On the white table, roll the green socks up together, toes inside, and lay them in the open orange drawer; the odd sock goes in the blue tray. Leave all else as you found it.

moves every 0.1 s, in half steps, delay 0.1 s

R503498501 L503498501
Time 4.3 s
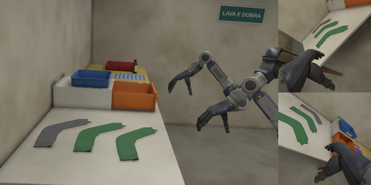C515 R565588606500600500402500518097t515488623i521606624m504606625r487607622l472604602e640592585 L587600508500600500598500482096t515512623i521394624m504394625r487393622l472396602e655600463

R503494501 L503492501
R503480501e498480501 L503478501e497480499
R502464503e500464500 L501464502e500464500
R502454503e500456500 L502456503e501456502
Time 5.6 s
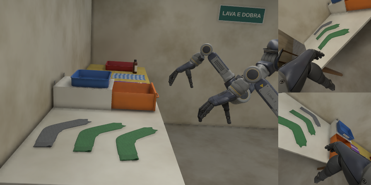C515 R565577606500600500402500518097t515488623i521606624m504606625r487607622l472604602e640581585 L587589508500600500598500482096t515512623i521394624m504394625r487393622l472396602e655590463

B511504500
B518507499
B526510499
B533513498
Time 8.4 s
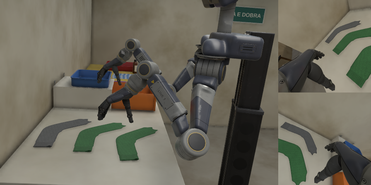C515 R466577591500600500402500521097t515488623i521606624m504606625r487607622l472604602e540581568 L485589492500600500598500479096t515512623i521394624m504394625r487393622l472396602e551590445

hold
hold
R507508501500494500500t500504501i500496501m500496500r500496500l500497502 L493506508500508500500t500496501i500504501m500504500r500504500l500503502
R509522500500486500500t500512501i500488501m500488500r500488500l500491505 L480516518500520500500t500489501i500512501m500512500r500512500l500509505
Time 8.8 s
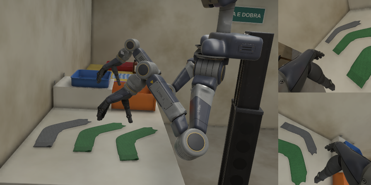C515 R465577591500600500402500520097t515488623i521606624m504606625r487607622l472604602e540582568 L484589492500600500598500478096t515512623i521394624m504394625r487393622l472396602e551590446

R513544499500476500500t500511501i500487501m500488500r500488500 L462532530500538500500i500513501m500512500r500512500
R517564497500464500500t500513500i500488500m500488500r500488500l501491504 L447546544500554500500t500487500i500512500m500512500r500512500l501509504
R523580496498456501500t500512500i500489500m500488500r500488500l501490503 L437552551501562502500t500488500i500511500m500512500r500512500l501510503
R527586494498452501500t500512500i500489500m500488500r500488500l501490502 L434554553501566502500t500487500i500511500m500512500r500512500l501510502
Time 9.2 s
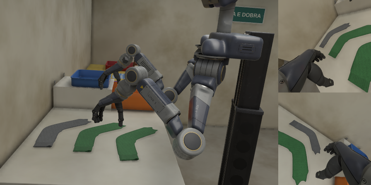C515 R468588590500600501400500498074t515503624i521590626m504592625r488592622l472594608e547590572 L474597499501600500586499449074t515498624i521410626m504408625r488408622l472406608e545589447

R527588494500450500500t500513500i500489500m500488500r500488500l500488501 L433556552499568503500t500487500i500511500m500512500r500512500l500512501
R527588494500448500500t500511500i500489500m500488500r500489500l500488500 L433556552501568502500t500488500i500511500m500512500r500512500l500512500
R525588495498450501500t500503500i500499500m500499500r500495500l500494500e536530523 L433556552501566502500t500497500i500502500m500501500r500506500l500506500
R525586495498454501500t501512498i500493499m500497499r500496500l500496500e531524519 L433556552501566502500t501487498i500507499m500503499r500504500l500504500
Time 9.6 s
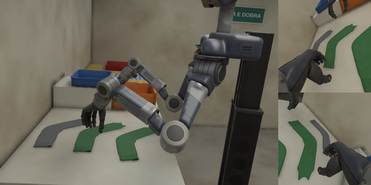C515 R473608588500600501408500461044t515517624i521576626m504576625r488577622l473578609e556599578 L459610510501600500550499413044t515483624i521424626m504424625r488424622l473422609e530583452

R519578496498464501500t500502500i500497500m500497500r500498500 L440556548501560502500t500498500i500502500m500503500r500502500
R515570498500476500500t500502500i500497500m500498500 L452556541502550503500t500493499i500507499m500505499
R509558500500488500500t501511498i500492499m500495500 L471556526502532503500t499503501i500500501m500502500
R506546499500494500500t500499500i500501500m500499500 L486554512499514503500i500499500m500501500
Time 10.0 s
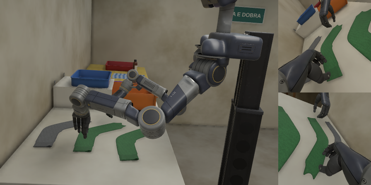C515 R476623588500600500419500441038t515521624i521573625m504575625r488574622l473576609e561602581 L448621519501600500514500401036t515477624i521428625m504426625r488426622l473424609e517577462

R504528500i500502500m500499500 L497540504499504503500
R503516501 L503524501
L503512501500500500500
Le494492501
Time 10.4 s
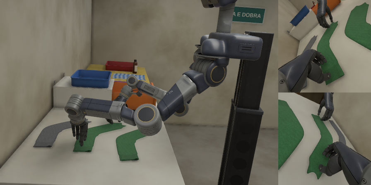C515 R477631587500600500421500439038t515521624i521573625m504573625r488574622l473576609e564604582 L446631520500600500507500400038t515479625i521427625m504427625r488426622l473424609e515579467

hold
hold
R503500501
hold
L504496503
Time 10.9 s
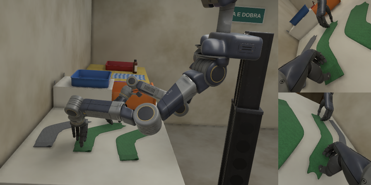C515 R477631587500600500421500439038t515521624i521574625m504573625r488574622l473576609e564604582 L446631521500600500507500400038t515479625i521427625m504427625r488426622l473424609e515578466

R503498501
hold
L504498500
hold
L503498501
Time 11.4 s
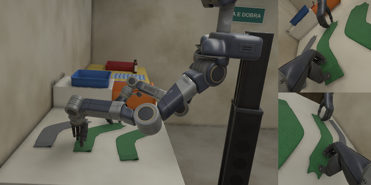C515 R477631587500600500421500439038t515521624i521574625m504573625r488574622l473576609e564604582 L446631521500600500507500400038t515479625i521427625m504427625r488426622l473424609e515578466

R505500502 L504500503
R508504502 L508502502
R510506501 L510504501
R507506501 L507506501
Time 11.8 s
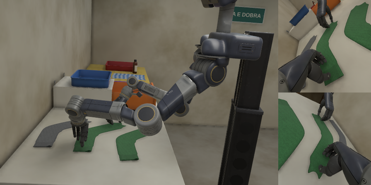C515 R478632588500600500421500439038t515521624i521574625m504573625r488574622l473576609e565604582 L447632521500600500507500400038t515479625i521427625m504427625r488426622l473424609e516579465

R503506501 L504506500
R501508502 L502506499
R501508502 L500506500
R503506501 L501506502
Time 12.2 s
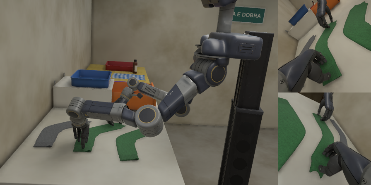C515 R478634588500600500421500439038t515521624i521574625m504573625r488574622l473576609e566604582 L447633521500600500507500400038t515479625i521427625m504427625r488426622l473424609e516579466

R503506501 L504506503
R503506501 L503506501
R503508501 L503506501
R503508501 L503508501
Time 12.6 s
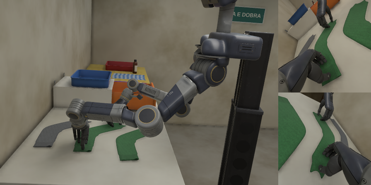C515 R478635588500600500421500439038t515521624i521573625m504573625r488574622l473576609e566605583 L447635521500600500507500400038t515479625i521427625m504427625r488426622l473424609e516580466

R503498501 L503498501
hold
Lt501500500
hold
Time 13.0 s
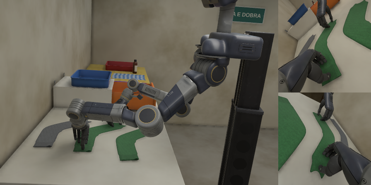C515 R478635588500600500421500439038t515520624i521573625m504573625r488574622l473576609e566605583 L447635521500600500507500400038t515480625i521427625m504427625r488426622l473424609e516580466

R503500501
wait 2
R503502501 L503500501
R503504501t500504500i500495500m500496500r500495500l500495500 Lt500495500i500504500m500504500r500505500l500505500
hold
Rt500504500m500496500r500495500 Lt500495500i500505500m500504500r500505500
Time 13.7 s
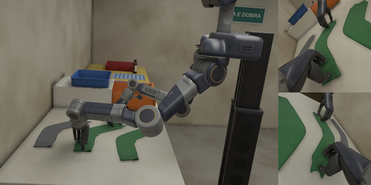C515 R478635587500600500421500439035t515522624i521572625m504571625r488572622l473573609e566605583 L447635521500600500507500400034t515478625i521428625m504429625r488429622l473427609e516580466

Rt500503500i500495500m500496500r500495500l500495500 Lt500495500i500505500m500504500r500505500l500505500
Rt500503500i500495500m500496500r500495500l500495500 Lt500495500i500505500m500504500r500505500l500505500
Rt500503500i500495500m500496500r500495500l500495500 Lt500495500i500505500m500504500r500505500l500505500
Rt500504500i500495500m500496500r500495500l500495500 Lt500495500i500505500m500504500r500505500l500505500
